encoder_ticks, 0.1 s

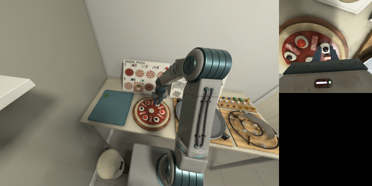R joints 1 29 13 116 -10 37 2, 502 74 44, -1 0 -100, 29 -96 0, 28. Torso joints 541. Base. Head 8 46. Camera 3 161 673, 68 9 -72, 13 -99 0
2064,2377,2198,3362,1930,2472,2066,28,541,0,0,2048,2135,2576

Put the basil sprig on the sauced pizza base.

2064,2369,2202,3361,1931,2481,2062,28,541,0,0,2048,2135,2576
